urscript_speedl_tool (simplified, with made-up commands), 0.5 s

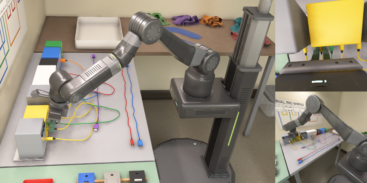R -293 841 948, -25 97 -2, -11 -1 99, 12. Base. Camera 1689, 4 56 83, 100 -6 0

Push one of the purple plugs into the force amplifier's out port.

speedl(in_tool([0.007, 0.003, -0.022, 0.00, 0.01, 0.00]), a=5)
rq_move(205)
set_base([0.000, 0.000, 0.000])
